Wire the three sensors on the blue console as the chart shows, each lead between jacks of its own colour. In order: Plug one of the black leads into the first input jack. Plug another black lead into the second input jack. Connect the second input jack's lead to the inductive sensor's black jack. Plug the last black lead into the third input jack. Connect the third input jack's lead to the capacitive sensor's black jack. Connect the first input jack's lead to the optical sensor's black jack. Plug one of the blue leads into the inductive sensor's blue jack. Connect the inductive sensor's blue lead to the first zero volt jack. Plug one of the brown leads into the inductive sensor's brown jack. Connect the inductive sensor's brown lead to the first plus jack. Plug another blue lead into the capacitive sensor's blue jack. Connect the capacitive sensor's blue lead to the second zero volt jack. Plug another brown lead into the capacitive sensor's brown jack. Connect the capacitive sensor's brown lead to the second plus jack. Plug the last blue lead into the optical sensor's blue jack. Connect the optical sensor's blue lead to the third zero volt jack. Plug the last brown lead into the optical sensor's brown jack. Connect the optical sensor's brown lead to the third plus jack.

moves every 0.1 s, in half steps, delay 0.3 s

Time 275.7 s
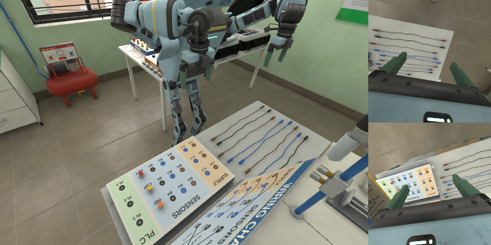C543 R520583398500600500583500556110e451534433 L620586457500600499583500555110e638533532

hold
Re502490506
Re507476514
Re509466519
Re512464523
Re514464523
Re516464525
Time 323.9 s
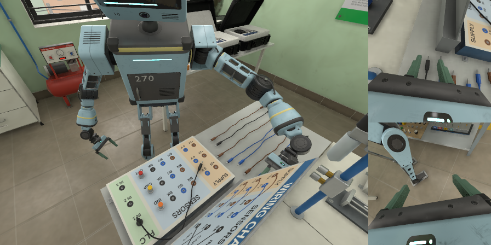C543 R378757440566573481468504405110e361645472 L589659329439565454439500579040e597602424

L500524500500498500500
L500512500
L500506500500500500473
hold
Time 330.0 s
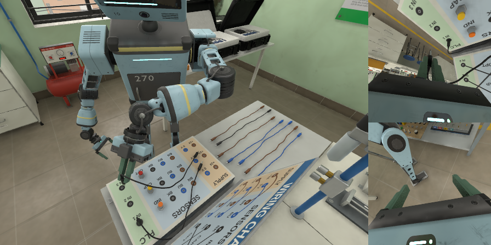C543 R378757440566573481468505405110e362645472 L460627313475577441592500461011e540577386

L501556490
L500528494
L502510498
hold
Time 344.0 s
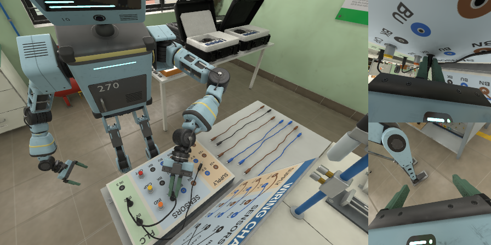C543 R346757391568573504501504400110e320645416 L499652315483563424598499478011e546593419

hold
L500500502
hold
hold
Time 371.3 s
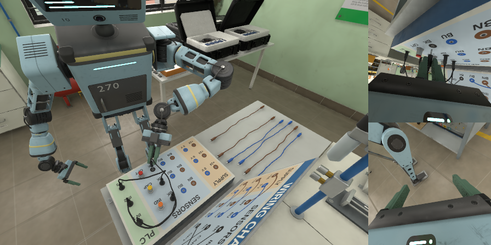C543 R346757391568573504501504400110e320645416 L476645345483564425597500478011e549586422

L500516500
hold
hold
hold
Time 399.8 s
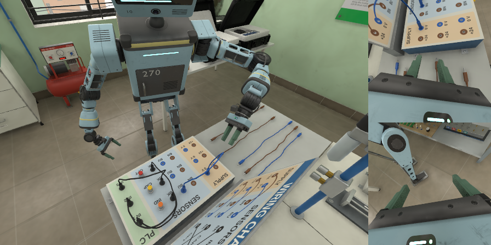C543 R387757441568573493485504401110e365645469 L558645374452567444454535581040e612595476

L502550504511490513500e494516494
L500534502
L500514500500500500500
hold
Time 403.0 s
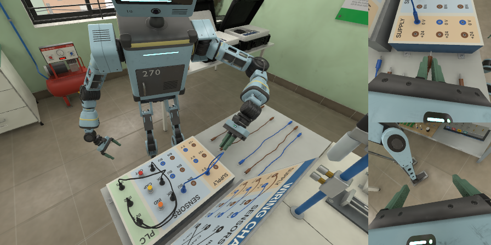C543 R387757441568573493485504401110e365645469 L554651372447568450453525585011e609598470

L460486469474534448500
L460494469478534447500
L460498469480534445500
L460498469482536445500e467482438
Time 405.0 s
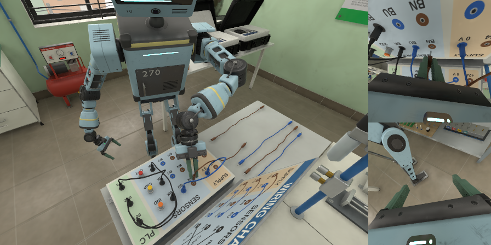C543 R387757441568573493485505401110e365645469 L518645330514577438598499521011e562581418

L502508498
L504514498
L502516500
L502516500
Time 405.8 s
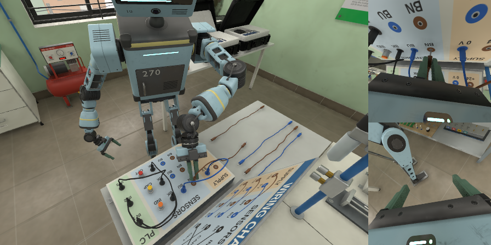C543 R387757441568573493485504401110e365645469 L519648330514577438598499521011e562584418

hold
L500514502500500500500
L500522500e496506498
L500532500
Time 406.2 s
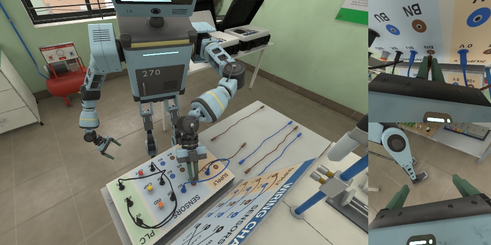C543 R387757441568573493485504401110e365645469 L519649330514576437598500521011e562585418

L500534500
L500536500
hold
L502524500
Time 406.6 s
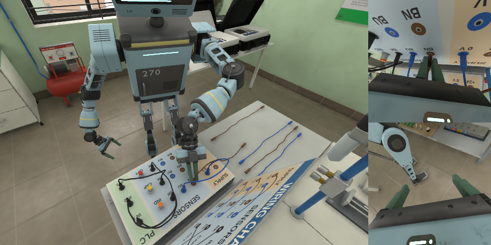C543 R387756441568573493485504401110e365645469 L518651330515575435598500522011e561585418

L502514500
L500512500
hold
hold
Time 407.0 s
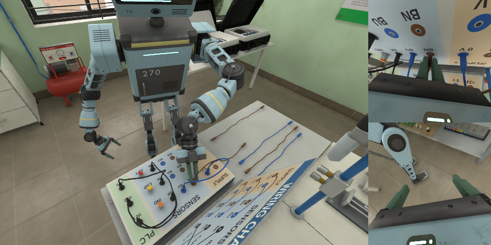C543 R387757441568573493485505401110e365645469 L518651330514575435598500521011e562585418

L500522500
L500532500
L500538500
L500544500
L502546500
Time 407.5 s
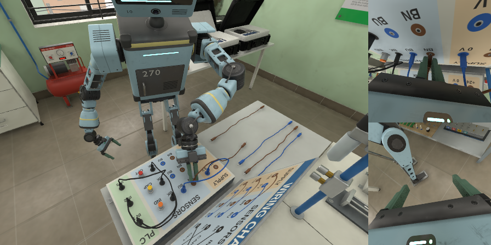C543 R387756441568573493485504401110e365645469 L518651330515575435598500521011e562586418

L502542500
L502528498
L502512498e496494498
L500508500
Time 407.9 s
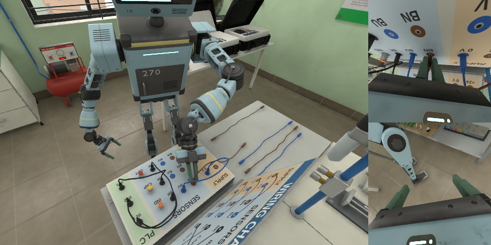C543 R387757441568573493485504401110e365645469 L518651330515574434598499522011e561587418

hold
hold
L500508500498500500500
L500508502494500498500
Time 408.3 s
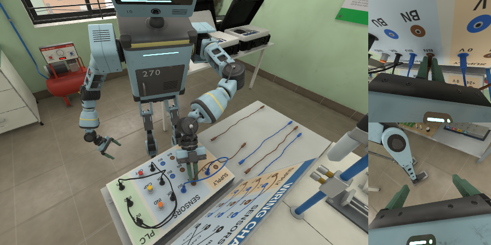C543 R387757441568573493485504401110e365645469 L518651330514575436598499521011e561585418

L500516502496500500500
L500526502
L500530500
L500530500
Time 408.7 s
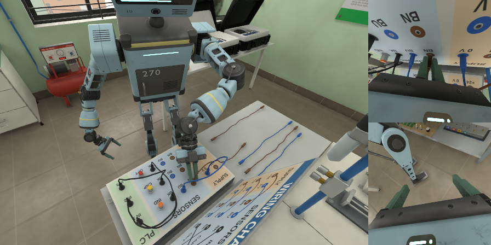C543 R387756441568573493485504401110e365645469 L518651330515573434598499521011e562586418

hold
hold
L500514500
L500504500
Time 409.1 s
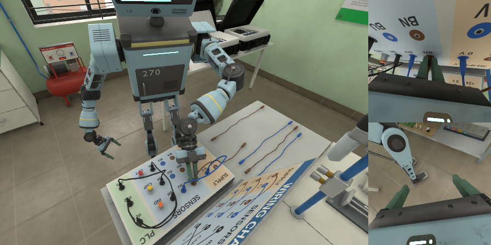C543 R387756441568573493485504401110e365645469 L518652330515572432598500521011e562587418

L500500500
hold
L500500502500500500500
hold
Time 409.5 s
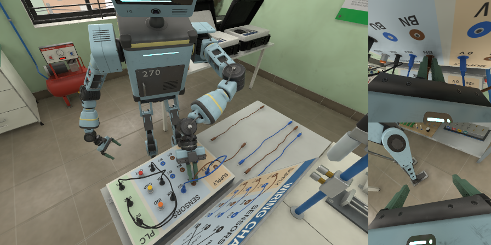C543 R387757440568573493485505401110e365645469 L518652330515573433598500521011e562587418

hold
L500500502502500500517
hold
L500500500500500500500
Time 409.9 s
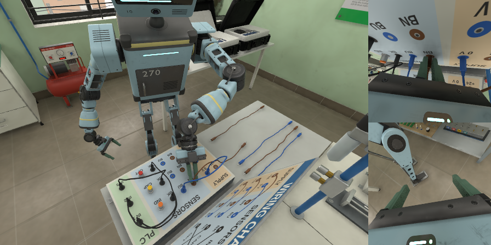C543 R387756440568573493485504401110e365645469 L518652330515573433598500521011e562587418

hold
L500500502
L497484516e510482501
L497464536502500498500e523466506
L504446562511504491500e533450512
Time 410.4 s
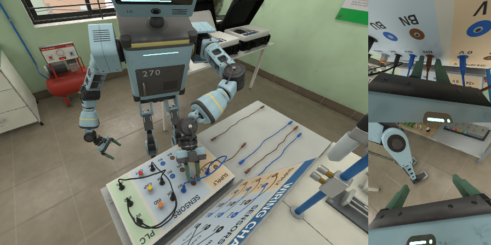C543 R387756441568573493485504401110e365645469 L518652330515573433598500521028e562587418

L518438581523508482512e537434515
L543444593536512471500e536428519
L569460595548516464500e536434523
L586478584554520464500e534446526
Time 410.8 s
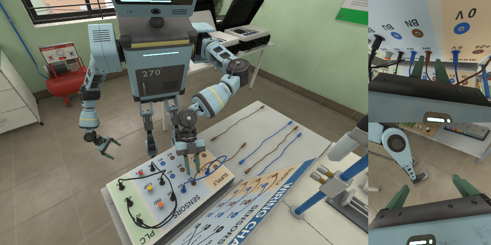C543 R387756440568573493485504401110e365645469 L518645338516575435598496520028e567580420

L595500571558522468500e530470522
L597506561560524472500e523480518
L596512557560524476500e517490513
L594514555563524479500e513498509
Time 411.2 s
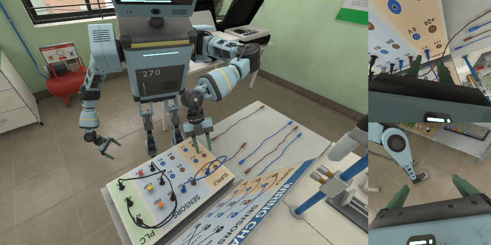C543 R387757441568573493485504401110e365645469 L532636357529586458595469503040e575566424

L592516553563522483500e508504505
L592520553563522487500
L594524555564522491500
L599530559566522495500
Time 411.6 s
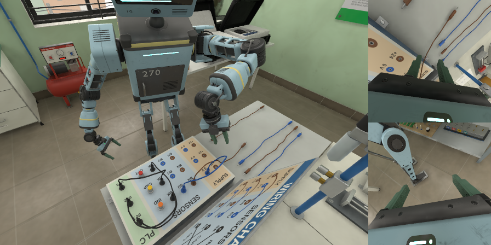C543 R387757441568573493485504401110e365645469 L555638371542590495584459466040e580564428

L598534557564520499500
L586550550556516502500e500542496
L569564541548514503500
L540566523530508502500
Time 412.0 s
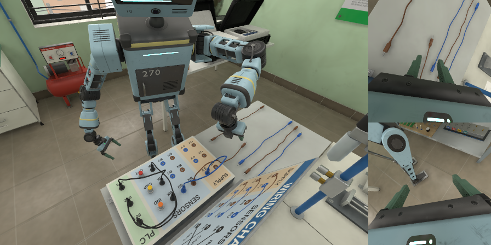C543 R387757441568573493485504401110e365645469 L573643382549583526575475439040e582568429

L515554507510504501500
L502530500
L498510500500500500500
hold
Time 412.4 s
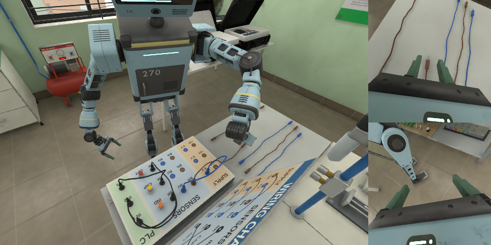C543 R387757441568573493485505401110e365645469 L588657390551571549569500428040e580581427

L500500500
L500504500500500500487
L500518500500496498500
L500534500500492498500
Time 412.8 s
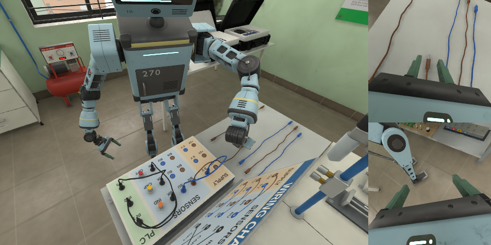C543 R387757441568573493485504401110e365645469 L588659390551571549569500427040e580582427

L502540500
L502534498500496500500
L500522500
L500512500
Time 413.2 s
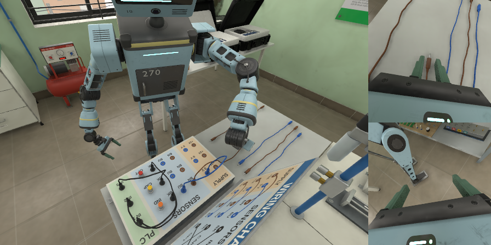C543 R387757441568573493485505401110e365645469 L588663390550571550571500430027e579585426

hold
hold
L500508500500502500473
hold
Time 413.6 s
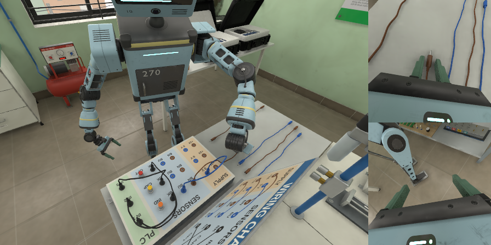C543 R387757441568573493485504401110e365645469 L588668390549570551572500431027e577589426

hold
hold
L502508500498500502500
hold
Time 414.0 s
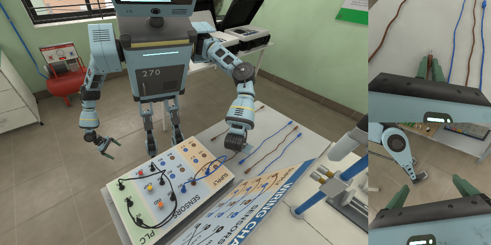C543 R387757441568573493485504401110e365645469 L588668390550570551572499430012e576589426

hold
L502486500e506480502
L500462500496500502500
L491442491482496503500
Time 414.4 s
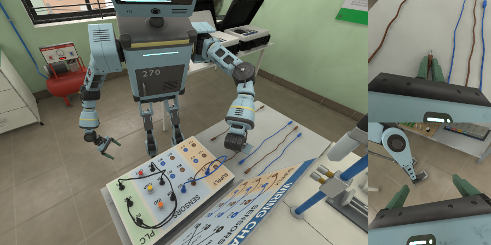C543 R387757441568573493485504401110e365645469 L588668390550570551572499431011e576589426

L477438482464494505500
L464446471450492508500
L457462465445490512500
L453472461441488516500e541462539
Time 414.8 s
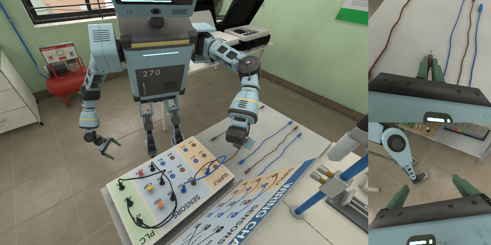C543 R387757441568573493485504401110e365645469 L586657388547578541573491433011e583578429

L453478461441486518500e537470539
L451480461443486520500
L451482459444486524500
L451484459444486528500
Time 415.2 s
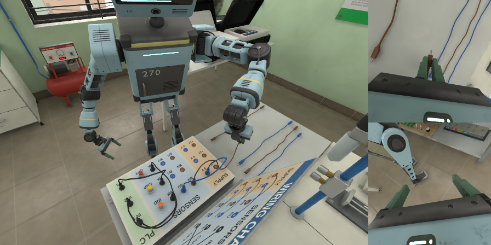C543 R387757441568573493485504401110e365645469 L577651381538592511579474445011e590571436

L451482461446486530500
L447482460448486532500
L445482458450488536500
L443482456451490538500e518530523
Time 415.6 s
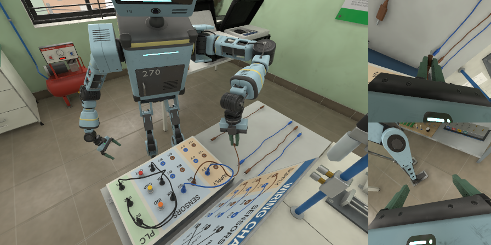C543 R387757441568573493485504401110e365645469 L565646371518594470591472469011e599570446

L439484454453490538500
L436494448464492533500
L442502440476496524500
L462516445487498511500
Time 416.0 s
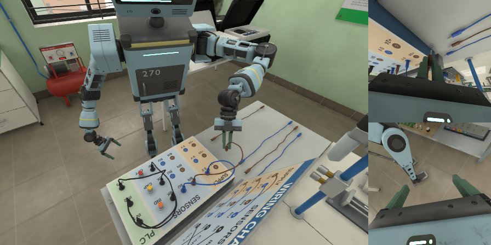C543 R387757441568573493485505401110e365645470 L552642362498579439598490484011e603577451

L483522457
L494516476498500500500
hold
hold
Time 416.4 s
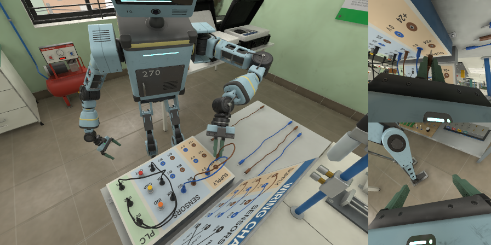C543 R387757441568573493485505401110e365645470 L543643351491571430599500487011e599583446

hold
hold
L504510498
L506520498e496502496
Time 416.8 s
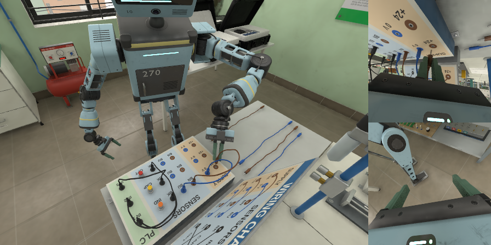C543 R387757441568573493485504401110e365645469 L543644349491570429599500487011e598585444

L504522498e496504496
L502516498
hold
hold
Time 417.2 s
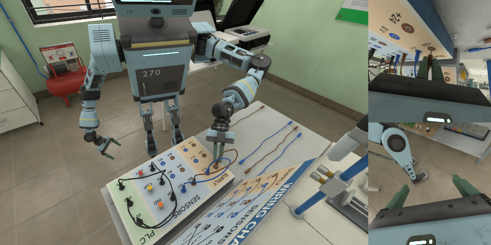C543 R387756440568573493485504401110e365645469 L544647349491570429599499487011e597585443

hold
hold
L502512500504500500500
L502522500506500500500
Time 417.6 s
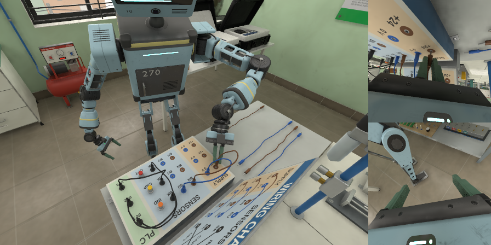C543 R387757441568573493485504401110e365645469 L544648349491570429599500486011e597586443

L500530500
L500532502
L502532502
L502522502
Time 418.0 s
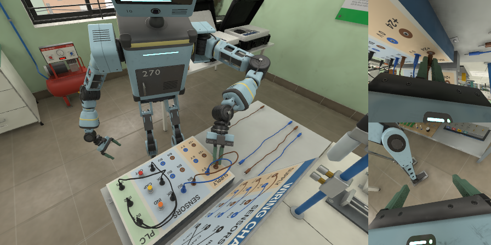C543 R387757441568573493485504401110e365645469 L544650349490571431599500486011e596587443

L502510502
L502500502
L502498502
hold
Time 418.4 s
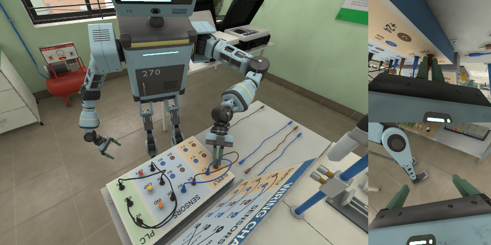C543 R387757441568573493485505401110e365645469 L543652349490571430599500486011e596588443

hold
L500498502502500498517
hold
hold
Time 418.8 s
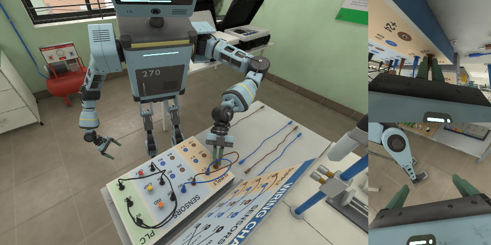C543 R387757441568573493485505401110e365645469 L544652349490572431599500486011e596588443

hold
L500496502
L503482516
L506466532500498502500
L511458543501490516500
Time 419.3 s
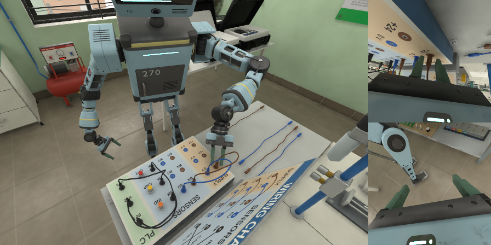C543 R387757441568573493485504401110e365645469 L544651349491572431599499486028e596587443

L517456547504480530512e536482550
L521462541509472541500
L522470532512466549500
L528484524516462553500
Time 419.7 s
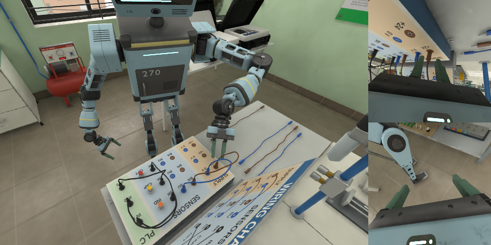C543 R387757441568573493485504401110e365645469 L545645355490572431599504490028e601585448

L531492516516462553500
L533498510518464553500
L534504506520464553500
L534504502520464551500e507502520
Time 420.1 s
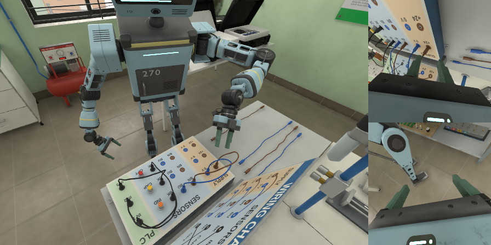C543 R387757441568573493485504401110e365645469 L550638363481573434591538515040e607584459

L532508502522462549500
L530508500524462548500
L530512500526464548500
L530512500528464548500
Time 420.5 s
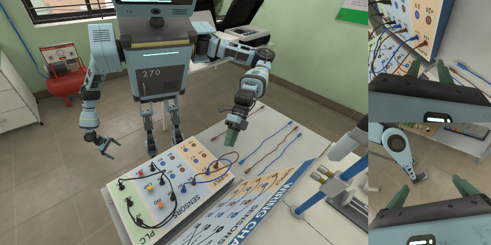C543 R387757441568573493485504401110e365645469 L558639364470572438562565545040e610585466

L530512500527464546500
L530512498529464546500
L530512498531466546500
L530516498533466546500
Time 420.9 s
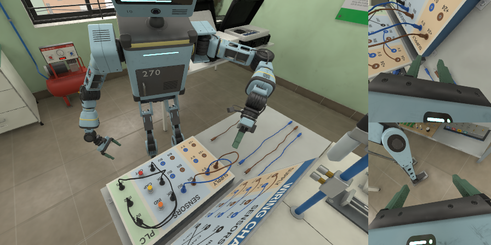C543 R387757441568573493485504401110e365645469 L564641364460571442520569570040e611588468

L532520498535466544500
L532524498537466543500e493510486
L530528500537466541500
L524534498535470538500
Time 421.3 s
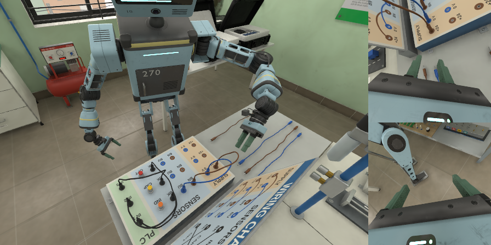C543 R387757441568573493485505401110e365645469 L571644364451569447478550584040e610591468

L518540499532474532500
L510546499522484520500
L504544502509492507500
L500530502
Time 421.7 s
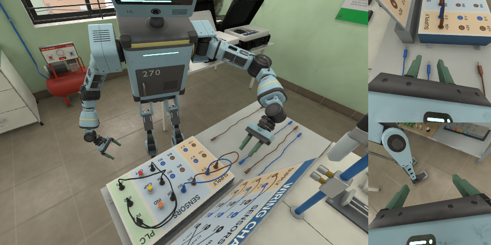C543 R387757441568573493485504401110e365645469 L578651363441565453444509582040e607596463

hold
hold
hold
L498520498498500500486
